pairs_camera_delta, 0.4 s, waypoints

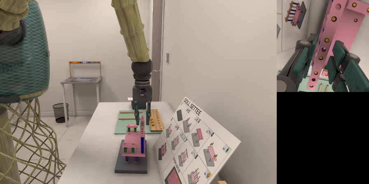R 19 119 787, 1 97 24, -100 1 3, 29. Base. Camera 493, 0 -97 -25

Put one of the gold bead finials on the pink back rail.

position x=+33 y=-26 z=+41 rotation rx=+0.1 ry=+0.1 rz=+0.0 | base forward=+0 left=+0 turn_left=+0.0
